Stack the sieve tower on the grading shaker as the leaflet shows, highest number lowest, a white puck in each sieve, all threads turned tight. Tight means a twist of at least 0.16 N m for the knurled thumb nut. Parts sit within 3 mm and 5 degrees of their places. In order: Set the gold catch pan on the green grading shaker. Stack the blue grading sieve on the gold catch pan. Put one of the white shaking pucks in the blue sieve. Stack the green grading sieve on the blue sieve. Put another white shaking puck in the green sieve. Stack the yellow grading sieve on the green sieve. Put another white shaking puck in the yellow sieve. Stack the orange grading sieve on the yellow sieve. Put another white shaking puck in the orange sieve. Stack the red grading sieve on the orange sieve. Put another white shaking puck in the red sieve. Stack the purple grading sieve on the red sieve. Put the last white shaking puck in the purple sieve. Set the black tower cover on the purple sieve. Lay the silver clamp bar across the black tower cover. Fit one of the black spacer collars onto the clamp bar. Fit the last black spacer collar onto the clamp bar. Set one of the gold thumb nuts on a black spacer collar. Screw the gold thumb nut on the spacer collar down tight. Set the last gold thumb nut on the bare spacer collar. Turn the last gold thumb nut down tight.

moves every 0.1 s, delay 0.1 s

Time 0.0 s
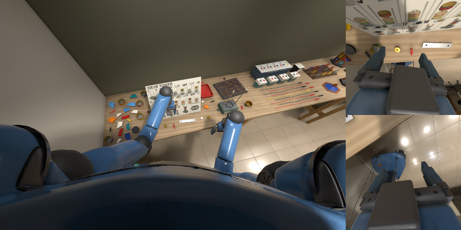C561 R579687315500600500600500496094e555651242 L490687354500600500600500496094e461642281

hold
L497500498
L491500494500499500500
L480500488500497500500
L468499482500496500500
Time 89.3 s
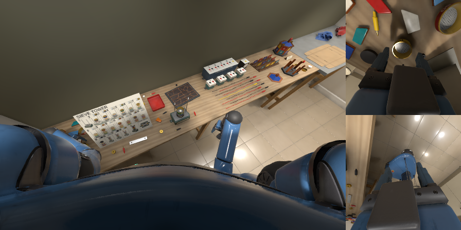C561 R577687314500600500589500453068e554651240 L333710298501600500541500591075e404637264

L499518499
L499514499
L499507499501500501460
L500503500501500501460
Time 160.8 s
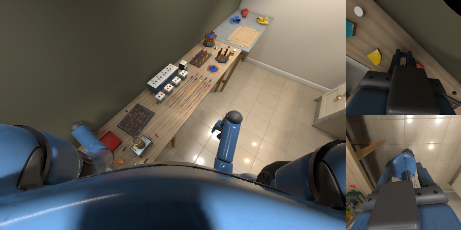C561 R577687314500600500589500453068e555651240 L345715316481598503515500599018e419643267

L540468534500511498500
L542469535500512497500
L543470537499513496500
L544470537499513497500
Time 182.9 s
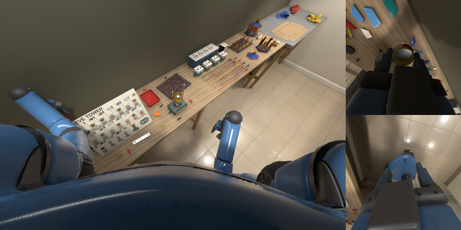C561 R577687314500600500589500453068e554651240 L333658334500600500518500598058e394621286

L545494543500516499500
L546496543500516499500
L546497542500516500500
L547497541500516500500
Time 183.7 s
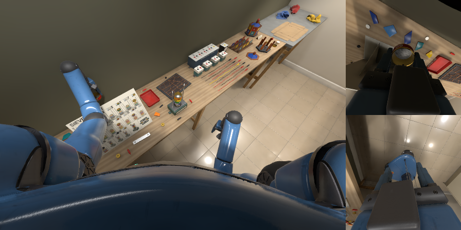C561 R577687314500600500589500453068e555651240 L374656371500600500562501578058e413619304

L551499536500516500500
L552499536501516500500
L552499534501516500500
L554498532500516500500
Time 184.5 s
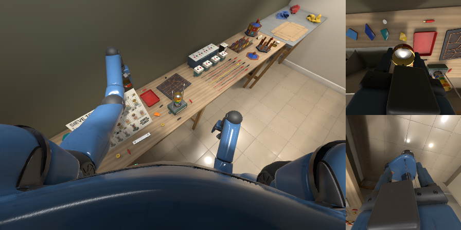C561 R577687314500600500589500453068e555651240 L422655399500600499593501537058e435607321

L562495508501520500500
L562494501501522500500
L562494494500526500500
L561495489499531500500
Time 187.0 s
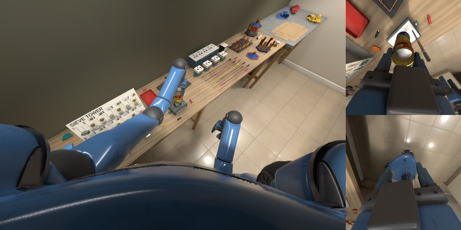C561 R577687314500600500589500453068e554651240 L509662380500600500598500478058e476617308

hold
L499500499
hold
L499501499
L499502500
L499504500
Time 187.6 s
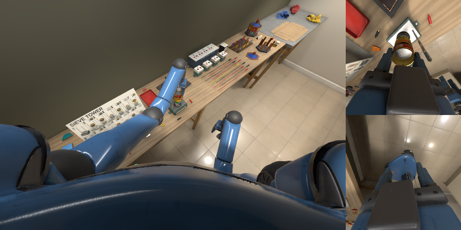C561 R577687314500600500589500453068e554651240 L509662380500600500598500478058e476617308

L500504500
L500503499
L500503499
L500502500
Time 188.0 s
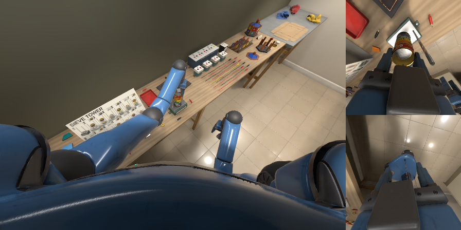C561 R577687314500600500589500453068e554651240 L508664380500600500598500478058e476618308

L500501500
hold
hold
R505500497500501500500 L500500500500500500511
R511500493500503500500 L500499500
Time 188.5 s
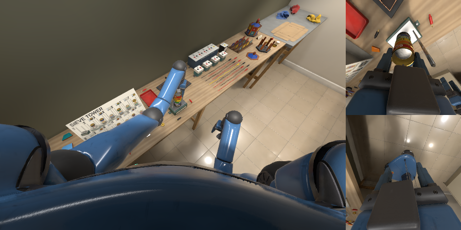C561 R577687314500600500589500453068e554651240 L508664380500600500598500478058e476618308

R520500488500505500500 L500494500
R530499483500508500500 L500488500
R539499477500510500500 L498483500500501500500
R544500474500511500500 L495481501500503500500
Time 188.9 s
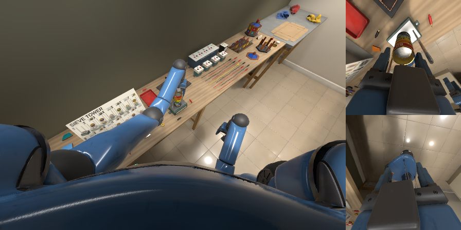C561 R585687309500600500585500447068e554651239 L508662380500600500598500478069e476617308

R541500476500510500500 L485484506499508500500
R535499480500508499500 L472489512499513500461
R524499486499506499500 L460494518500516500500
R514499492499504499500 L452497522500517500500
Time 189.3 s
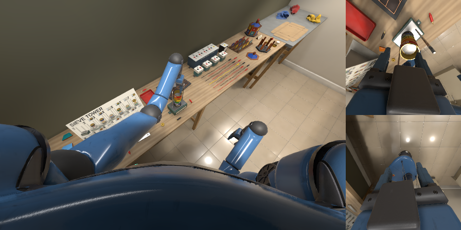C561 R603687299499600501576501435068e554651240 L501655383500600500594500467069e473616311

R506499496 L447499519500518501500
L444500514500518501500
L443501510500518500500
L445501508500518500500
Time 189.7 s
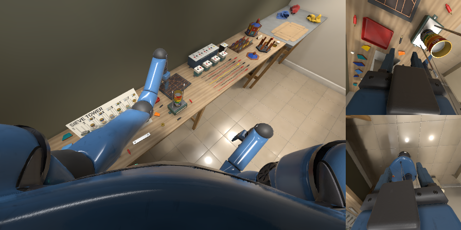C561 R607686296500600500574500432068e555650240 L479655391500600499582500443039e462614315

R500500500 L452502505500516500500
L461502503500512500500
L473502502500508501500
L484501502500504501500
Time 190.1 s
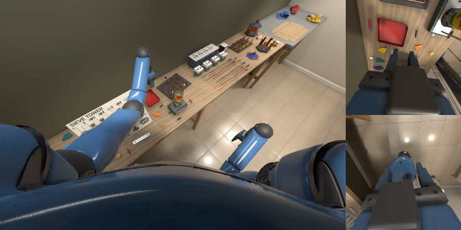C561 R607686296500600500574500432068e555651240 L456656394500600499566499425030e451615316

L493500501
hold
hold
hold
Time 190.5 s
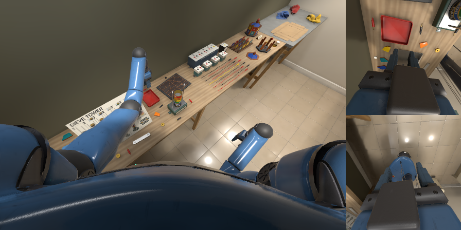C561 R607687296500600500574500432068e555651240 L453656394500600499564500423030e450615316

B502499499
B505497498
L500500500500501500500 B510494497
B514491495
L502501502500500500500 B518488493
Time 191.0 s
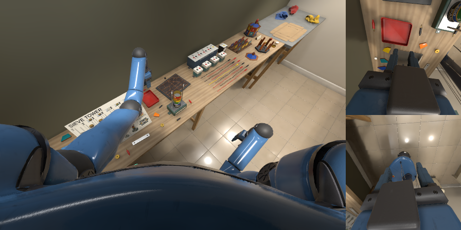C561 R607686297500600500574500432068e556651242 L453656394500600500563500423030e451615318

B521486492
B524484492
B526482490
B529480489
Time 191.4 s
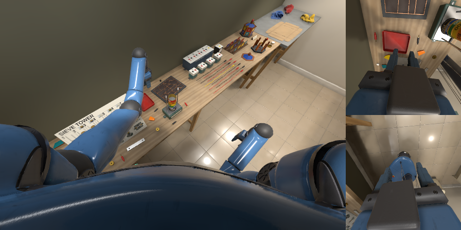C561 R607687296500600500574500432068e556651241 L453656394500600500563500423030e451615318

B531479489
B533478488
B534478487
B535477487
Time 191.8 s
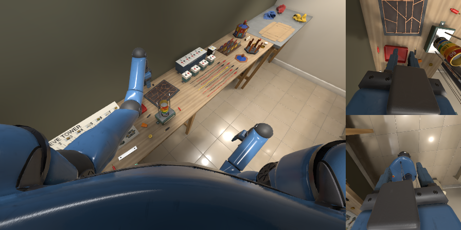C561 R607686296500600500574500432068e556651242 L453656394500600500563500423030e452615319

B535476487
B535476487
B535477487
B534478487
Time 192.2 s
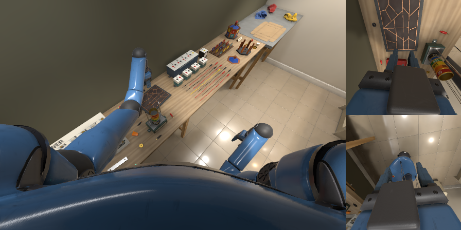C561 R607687296500600500574500432068e556651242 L453656394500600499563500423030e452615318

B533478488
B531479489
B528481490
B525483490
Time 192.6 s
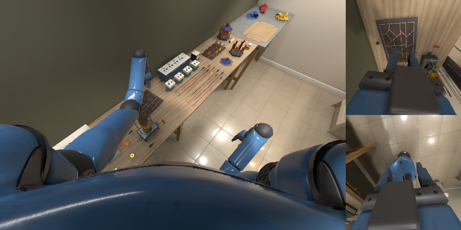C561 R607687296500600500574500432068e556650241 L453656394500600499563500423030e451615317

B523485491
B520487493
B516490494
B513492495
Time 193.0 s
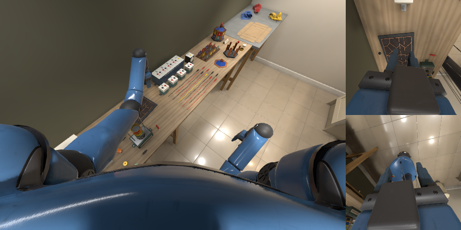C561 R607687296500600500574500432068e555650240 L453656394500600499563500423030e450615317

B509494497
B505497499
hold
hold
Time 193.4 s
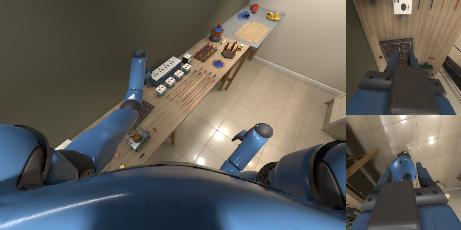C561 R607687296500600500574500432068e554650239 L453656394500600499563500423030e449615316

hold
hold
hold
hold
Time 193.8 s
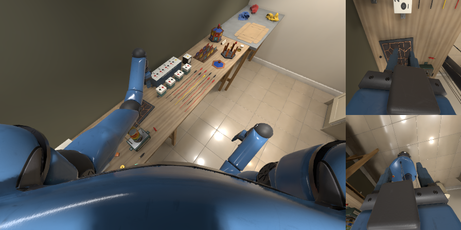C561 R607686297500600500574500432068e555651240 L453656394500600500563500423030e450615317

L493500500499502502500
L483500500497504504500
L469500499495508506500
L456500499495512508500
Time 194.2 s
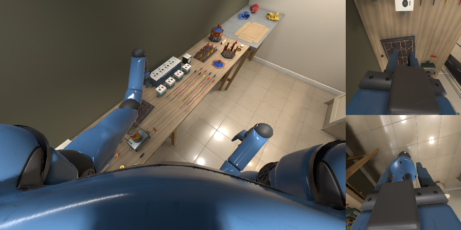C561 R607687296500600500574500432068e555651240 L448656394496600496560500420030e448613318

L447499498496515508500
L445500497497517506500
L456505497497515506500
L471511498497512508500
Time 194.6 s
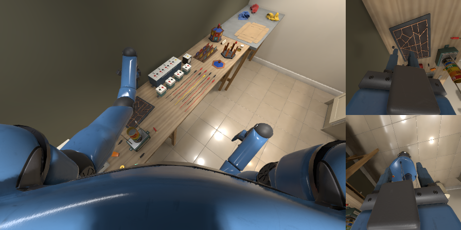C561 R607687296500600500574500432068e555651240 L426656393484598493540500408030e441612318

L489518500496507511500
L501521503496502511500
L503513501499497504500
L499501497503493494500
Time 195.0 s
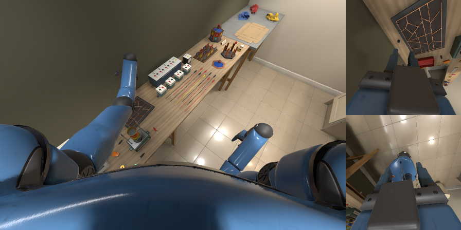C561 R607687296500600500574500432068e555651240 L421664393470595489532499405030e442610320

L490489491507491484500
L482478486511489476500
L474469481515488469500
L468464478519487466500
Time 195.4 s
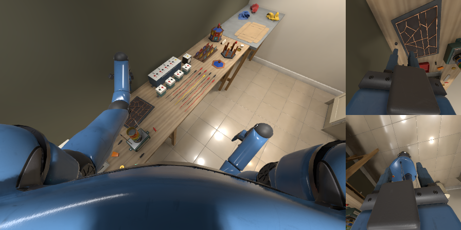C561 R607687296500600500574500432068e555650240 L417660390492600496544500410030e434616314

L464464474520486468500
L461468471520486471500
L458477466518486476500
L457489461514487483500
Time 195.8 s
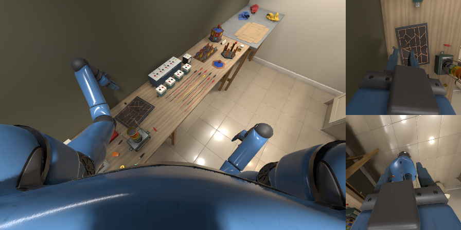C561 R607687296500600500574500432068e555651240 L399643377538586533564501423030e414628294

L457505458507488491500
L459518456501489498500
L462529455495491504500
L465536455490494508500
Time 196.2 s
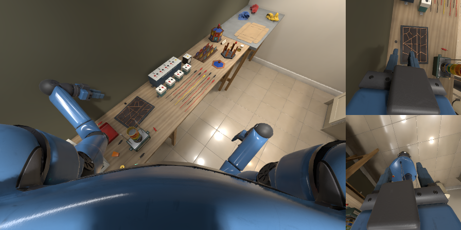C561 R607686296500600500574500432068e555651240 L383646361541578547575500434030e410634282

L467541456485496511500
L467544456482498514500
L467545456479502517500
L466545455476505520500
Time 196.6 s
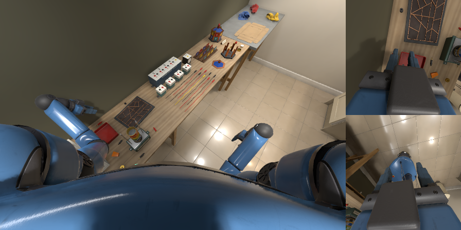C561 R607687296500600500574500432068e555651240 L366666338522593529580500439030e411638273

L463543456473509524500
L462540458472514527500
L460533462472518529500
L458525465474520531500
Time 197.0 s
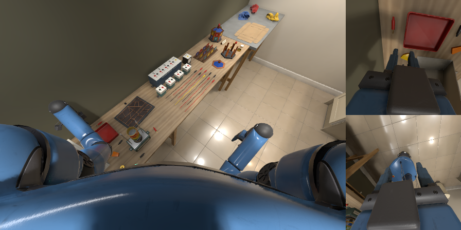C561 R607687296500600500574500432068e555651240 L350684319488599490569501427030e416641272

L455518468477522532500
L454513471481523533500
L456507475485520530500
L462502479489516524500
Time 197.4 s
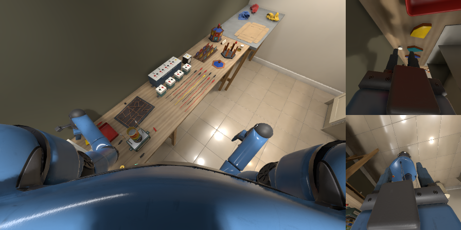C561 R607687296500600500574500432068e555651240 L331692305440575472542500409030e424645265

L473499486494511517500
L484499492497507510500
L492499498
L497499499499501502500
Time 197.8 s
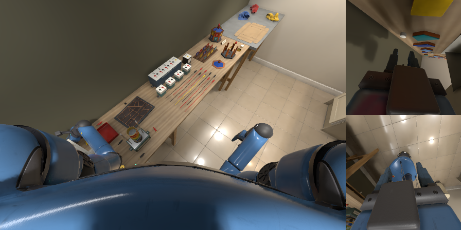C561 R607686296500600500574500432068e555651240 L320692300422558476529500404030e426646262

L499499500
hold
hold
L497502500500502501500
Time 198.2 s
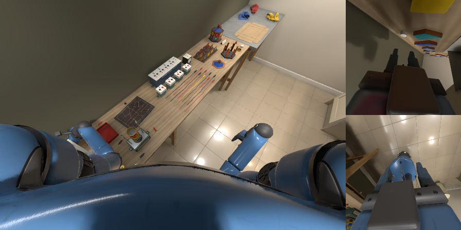C561 R607687296500600500574500432068e555651240 L320692299422557476529500404030e426646262

L494505501500504502500
L490508501500506503500
L488509501500508503500
L491508500500506502500
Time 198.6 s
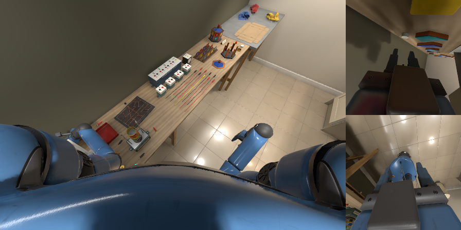C561 R607687296500600500574500432068e555651240 L316695300418554483520500402030e425646261

L496506500499503501500
L499504501500501501500
L500503500
hold
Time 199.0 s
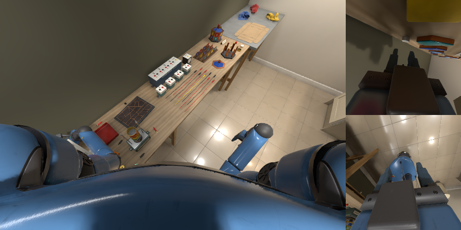C561 R607687296500600500574500432068e555651240 L315697300417553485518500402030e425646261

L500500500
hold
L500500500
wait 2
L501505500
L502510500
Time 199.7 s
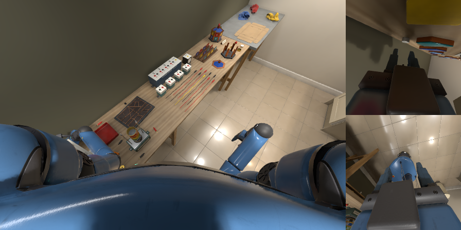C561 R607687296500600500574500432068e555651240 L315698300417553485518501402030e425646261

L501513500
L500513501
L500510500
L501507500500500500470
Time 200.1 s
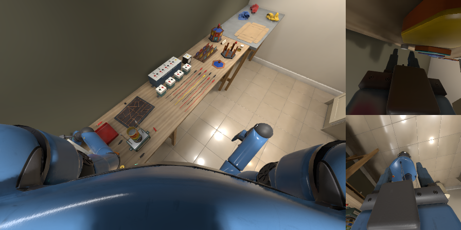C561 R607687296500600500574500432068e555651240 L315703300417553485518501402030e424646262

hold
hold
L500500500
hold
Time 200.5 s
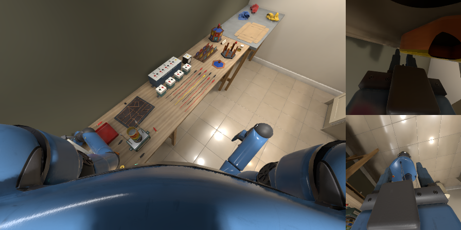C561 R607687296500600500574500432068e555651240 L315705300416553485518500402019e423646262

hold
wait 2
L500494500
L502487501499501499500
L510481505500503497500
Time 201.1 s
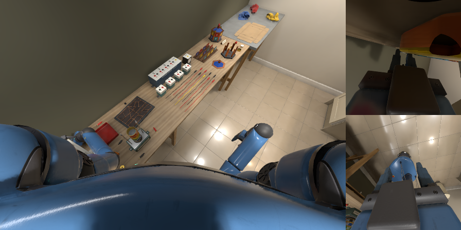C561 R607687296500600500574500432068e555651240 L315703300417553485517500402018e424646262

L522478510501506495500
L536476516501510493500
L547475521500513490500
L553474522500516489500
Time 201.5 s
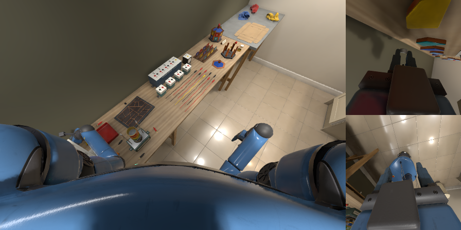C561 R607686296500600500574500432068e555651240 L328693306421561495506500400018e435649255

L555475521499517489500
L557475517499517489500
L557473513498517490500
L557471510498517491500
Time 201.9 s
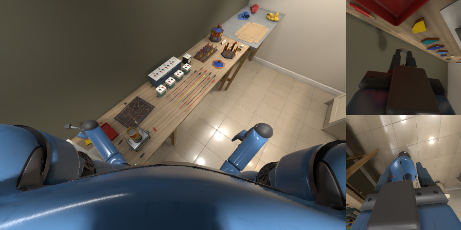C561 R607687296500600500574500432068e555651240 L352682314433573513480500402018e445650246

L557470508498516492500
L556470509498515493500
L555471511497514494500
L554472516498512496500
